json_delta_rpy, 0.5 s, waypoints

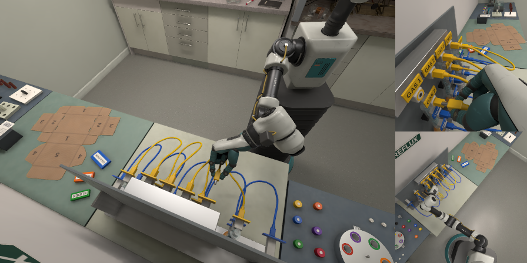R 606 -490 1162, 61 -25 -76, -36 -93 1, 3, tips 14 33 125, 16 57 126, 7 45 63, -10 43 56, -22 42 51. Base. Camera 809 -524 1679, -57 -5 -82, -3 100 -4

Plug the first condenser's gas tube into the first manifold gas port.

{"arm": {"position": {"x": 32.1, "y": -15.9, "z": -1.3}, "rotation": {"roll": 0.2, "pitch": -0.6, "yaw": -3.1}, "grip": 0.00, "thumb": {"thumb_x": 1.1, "thumb_y": 16.5, "thumb_z": -5.5}, "index": {"index_x": 3.0, "index_y": -16.9, "index_z": -6.5}, "middle": {"middle_x": 0.0, "middle_y": -0.1, "middle_z": 0.3}, "ring": {"ring_x": 0.0, "ring_y": 1.0, "ring_z": -1.0}, "little": {"little_x": 0.6, "little_y": -0.4, "little_z": 0.0}}, "base": {"forward": 0.0, "left": -0.1, "turn_left": 0.0}}
